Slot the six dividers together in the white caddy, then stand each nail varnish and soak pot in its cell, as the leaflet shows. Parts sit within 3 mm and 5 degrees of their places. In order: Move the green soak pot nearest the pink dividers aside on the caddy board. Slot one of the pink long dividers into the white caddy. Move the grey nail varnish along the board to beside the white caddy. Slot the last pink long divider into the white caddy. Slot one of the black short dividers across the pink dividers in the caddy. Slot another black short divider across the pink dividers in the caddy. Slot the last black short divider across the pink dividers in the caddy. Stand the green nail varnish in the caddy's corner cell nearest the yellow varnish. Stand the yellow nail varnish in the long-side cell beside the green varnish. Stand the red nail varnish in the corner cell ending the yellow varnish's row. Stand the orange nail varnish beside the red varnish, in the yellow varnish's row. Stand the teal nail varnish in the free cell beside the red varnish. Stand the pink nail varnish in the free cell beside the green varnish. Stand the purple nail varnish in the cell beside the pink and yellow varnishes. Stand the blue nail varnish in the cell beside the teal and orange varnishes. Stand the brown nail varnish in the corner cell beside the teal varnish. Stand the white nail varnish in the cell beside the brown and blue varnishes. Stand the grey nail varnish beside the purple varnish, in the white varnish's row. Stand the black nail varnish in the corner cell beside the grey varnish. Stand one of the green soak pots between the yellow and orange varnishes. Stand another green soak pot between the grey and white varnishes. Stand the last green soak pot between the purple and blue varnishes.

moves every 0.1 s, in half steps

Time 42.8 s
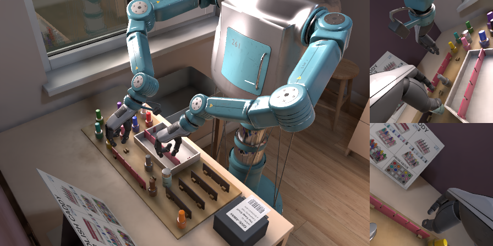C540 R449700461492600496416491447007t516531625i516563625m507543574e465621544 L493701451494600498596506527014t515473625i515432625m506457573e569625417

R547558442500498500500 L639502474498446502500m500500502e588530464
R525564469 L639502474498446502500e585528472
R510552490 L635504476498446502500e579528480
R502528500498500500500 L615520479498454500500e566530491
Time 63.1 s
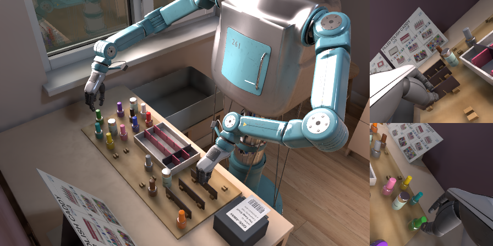C540 R417703520497600496452495412017t515524625i515569626m507543574e476647597 L520716435493600494570509571000t515459624i516446626m507456570e592640413

L500472500m500500497
L500486500
Lm500500497
hold
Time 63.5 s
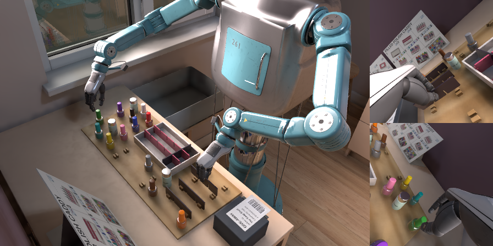C540 R417703520497600496452495412017t515524625i515569626m507543574e476647597 L520712435493600494570509571000t514459624i516446626m507456567e593638412

hold
L494486506500508500500m500499498
L489466517500518500500
L475458533500534502500
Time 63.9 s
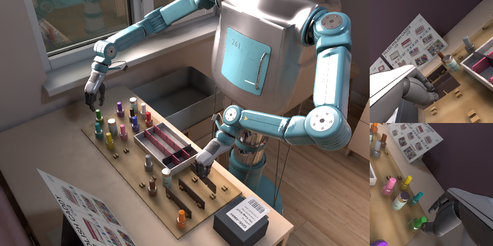C540 R417703520497600496452495412017t515524625i515569626m507543574e476647597 L519709437493600494574509566000t514459624i516446626m507455564e593637411

L464460548500552502500e485466489
L457474560500564502500e478466491
L455490564502570502500e472470495
L455498564502570502500e466474500
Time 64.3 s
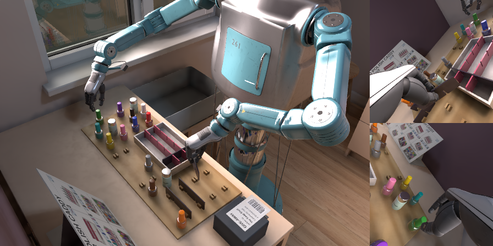C540 R417703520497600496452495412017t515524625i515569626m507543574e476647597 L510703448490599498595510529000t514459624i516446626m507455564e588630409

L455498564502570502500e456472504
L453500564500570504500e444466511
L453500564500570504500
L453500566502570502500
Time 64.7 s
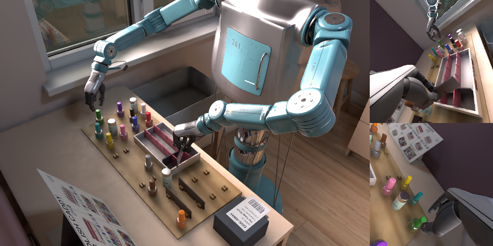C540 R417703520497600496452495412017t515524625i515569626m507543574e476647597 L501703462489599504597512479000t514459624i516446626m507455564e577623412

L453500566502570502500
L457498558502564502500
L464498548502554502500
L475498533500536502500
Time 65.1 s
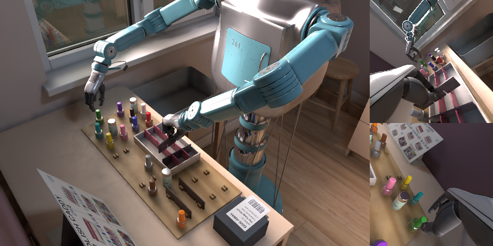C540 R417703520497600496452495412017t515524625i515569626m507543574e476647597 L493703474490599509580513441000t514459624i516446626m507455564e556610423

L489498517500518500500
L496506506
L500516502502502500500
L502516502
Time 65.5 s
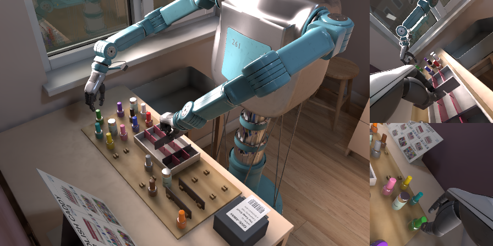C540 R417703520497600496452495412017t515524625i515569626m507543574e476647597 L490705477491599510571514431000t514459624i516446626m507455564e552609428

L502508500500500500500
L500502500
hold
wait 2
L500502500
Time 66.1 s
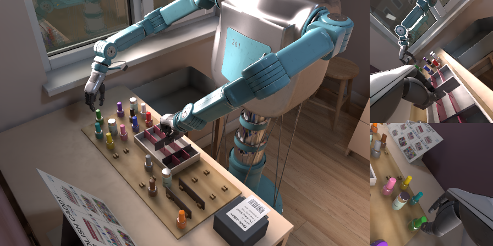C540 R417703520497600496452495412017t515524625i515569626m507543574e476647597 L490706477491599510571514431000t514459624i516446626m507455564e552610428

L498506500
L498510500
L500512500
L502512500
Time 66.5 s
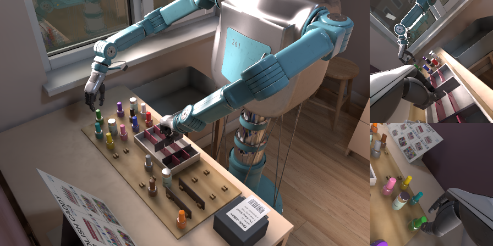C540 R417703520497600496452495412017t515524625i515569626m507543574e476647597 L490708477491599510571514431000t514459624i516446626m507455564e552612428

L500512500
L500512500t502492498m500500499
L500512500
L500512500
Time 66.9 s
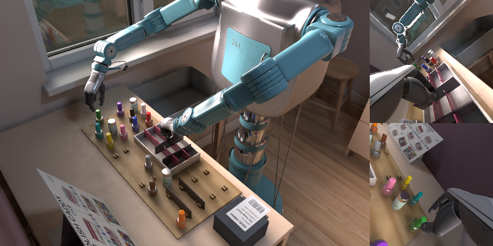C540 R417703520497600496452495412017t515524625i515569626m507543574e476647597 L490710477491599510572514431000t515459625i516446626m507455563e552614428

L500512500
L500512500
L500510500
L500510500
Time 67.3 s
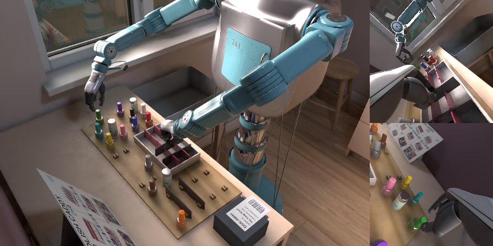C540 R417703520497600496452495412017t515524625i515569626m507543574e476647597 L490713477491599510571514431000t515459625i516446626m507455563e552616429

L500512500
L500512500
L500512500
L500512500
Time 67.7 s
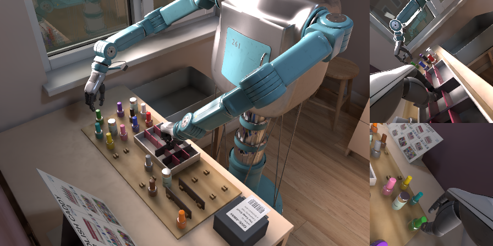C540 R417703520497600496452495412017t515524625i515569626m507543574e476647597 L490715477491599510571514431000t515459625i516446626m507455563e552618429

L500512500
L500512500
L500510500
L500506500
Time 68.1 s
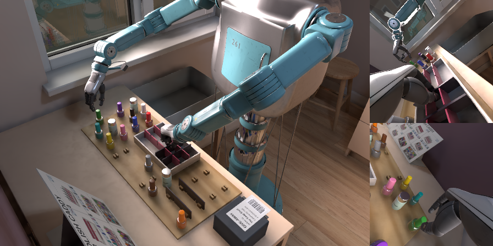C540 R417703520497600496452495412017t515524625i515569626m507543574e476647597 L490718477491599510571514431000t515459625i516446626m507455563e552621430

L500502500
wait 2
L500500500t501496499i501504499
Lt500501500i500501500
Li500499500
L500498500t500502500i500498500
Lt500502500
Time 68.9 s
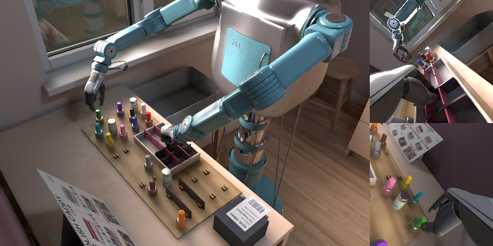C540 R417703520497600496452495412017t515524625i515569626m507543574e476647597 L490718477491599510571514431000t514461625i516445626m507455563e552621430

L500496500t500503500i499497500
L500480500t501508500i499492500m500501504
L500462500i499494500
L502454496500496500500m500501508
